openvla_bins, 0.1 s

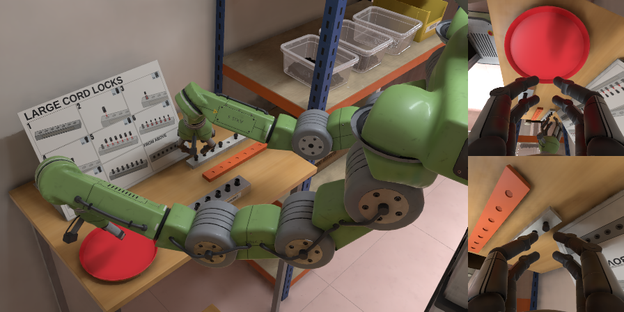R -112 -33 1417, -4 42 91, -100 -2 -4, 22, tips 18 -19 146, 18 19 147, -18 18 147, -18 -19 146. L -275 157 1108, 20 45 87, -85 -36 38, 21, tips 18 19 146, 18 -19 146, -18 -18 146, -18 19 147. Base. Camera 943, 4 -77 -64

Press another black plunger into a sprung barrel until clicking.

128 131 131 128 122 123 44 128 128 128 128 128 128 128 128 128 128 128 128 128 128 128 128 128 128 44 128 128 128 128 128 128 128 128 128 128 128 128 128 128 128
